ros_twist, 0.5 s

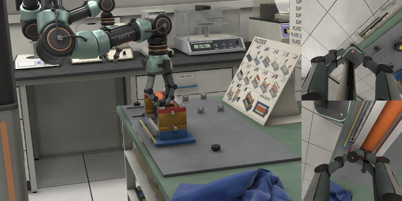R 352 -327 970, 0 0 -100, 94 33 0, 17, tips 0 -17 145, 12 18 146, -12 16 146. L 380 333 1017, 0 0 -100, 59 -81 0, 32, tips 0 25 146, 12 -24 147, -12 -24 147. Base. Camera -188 -1747 1332, 33 92 -23, 94 -35 -5

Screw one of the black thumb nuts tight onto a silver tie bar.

right_twist: {linear: {x: 0.001, y: 0.004, z: 0.001}, angular: {x: 0.00, y: -0.01, z: -1.88}}
right_gripper: {position: 0.002}
right_thumb: {thumb_x: 0.000, thumb_y: 0.000, thumb_z: 0.000}
right_index: {index_x: 0.000, index_y: 0.000, index_z: 0.000}
right_middle: {middle_x: 0.000, middle_y: 0.000, middle_z: 0.000}
left_twist: {linear: {x: 0.000, y: 0.000, z: 0.000}, angular: {x: 0.00, y: 0.00, z: 0.00}}
left_gripper: {position: 0.032}
left_thumb: {thumb_x: 0.000, thumb_y: 0.000, thumb_z: 0.000}
left_index: {index_x: 0.000, index_y: 0.000, index_z: 0.000}
left_middle: {middle_x: 0.000, middle_y: 0.000, middle_z: 0.000}
cmd_vel: {linear: {x: 0.000, y: 0.000}, angular: {z: 0.000}}
